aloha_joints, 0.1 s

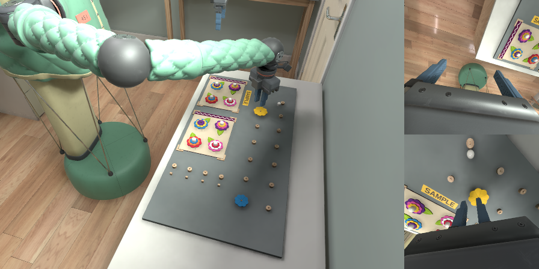R joints 101 32 -112 86 -80 74 6, 883 -148 61, 0 0 -100, 70 -71 0, 22. L joints 94 49 -84 118 -84 97 -110, 668 178 208, 0 0 -100, 0 -100 0, 110. Torso joints 580. Camera 838 -1006 739, -14 68 -72, 98 21 0
[1.642, 0.862, -1.466, 2.068, -1.464, 1.685, -1.926, 1.00, 1.757, 0.560, -1.954, 1.506, -1.393, 1.298, 0.112, 0.20, 0.580]

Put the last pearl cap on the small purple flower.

[1.641, 0.862, -1.465, 2.069, -1.463, 1.684, -1.926, 1.00, 1.728, 0.467, -1.933, 1.353, -1.374, 1.310, 0.119, 0.20, 0.580]
